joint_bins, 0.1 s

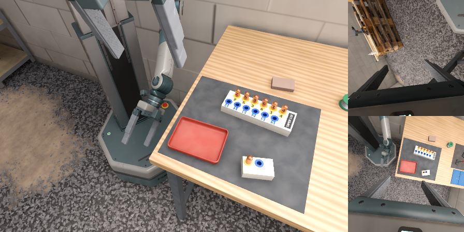R joints 97 33 -83 112 -76 85 -46, 527 -63 1210, -4 23 -97, 80 58 11, 111. L joints -16 8 -37 85 52 -24 11, 307 -106 638, 37 -74 -56, -8 57 -82, 128. Torso joints 843. Camera 826 -166 1451, -54 25 -80, 51 86 -7

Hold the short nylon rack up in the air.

126 128 128 127 128 125 140 207 127 127 129 134 135 122 134 255 128
